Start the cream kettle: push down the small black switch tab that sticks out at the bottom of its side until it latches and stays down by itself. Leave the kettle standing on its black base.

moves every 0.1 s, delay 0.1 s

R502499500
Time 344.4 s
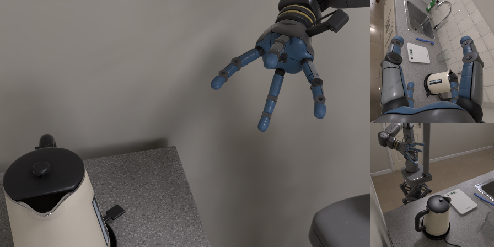C538 R529579376461535415408496540126t500427623i572500623m500572623r428500623e603545382

Rt500506503i497500501m500497501r503500501
Rt500526508i483500506m500483506r517500506
Rt500554507i465500509m500465509r535500509
Rt500574494i454500507m500454507r546500507
Rt500572480i457500502m500457502r543500502
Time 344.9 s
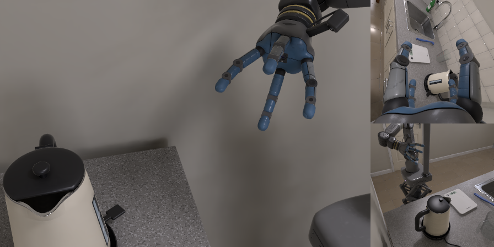C538 R529579376461535415408496540078t500462632i554500630m500554630r446500630e603545382

Rt500547480i471500499m500471499r529500499
Ri491500499m500491499r509500499
Rt500508494i497500499m500499500r503500499
Rt500499500i495500493m500491493r505500493
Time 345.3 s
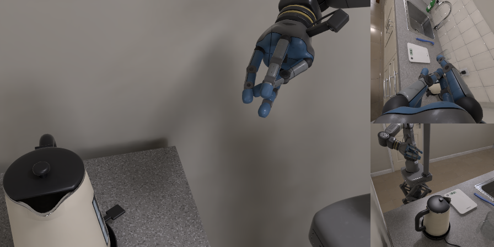C538 R529579376461535415408496540000t500518615i521500631m500524632r479500631e603545382

Rt500492504i494500478m500491478r506500478
Rt500484508i498500465m500492464r502500465
Rt500484508i504500469m500499465r496500469
Rt500486507i508500480m500495472r492500480
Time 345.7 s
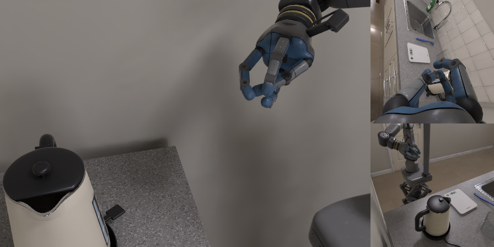C538 R529579376461535415408496540000t500512617i512500606m500521613r488500606e603545382

Rt500492503m500502489
Rt500497501i503500496m500503497r497500496
Rm500502498
R499500500500502499500
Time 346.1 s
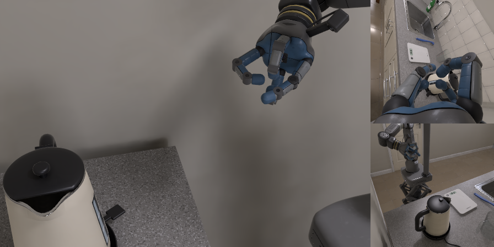C538 R529579376461535415408496540005t500500623i519500592m500519593r481500592e603545382

R496503502499505497500
R492506504498508494500
R488508506498511492500
R485510507498513490500
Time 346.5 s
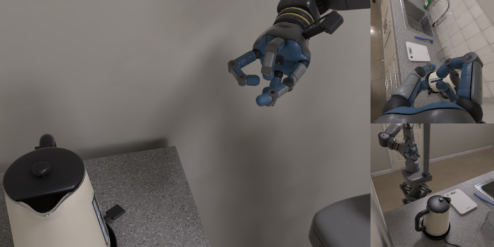C538 R526582377456536418412503548005t500500623i519500591m500519591r481500591e603545382

R484512507498515489500
R483513507497516489500
R483512508497516488500
R483512508497515488500
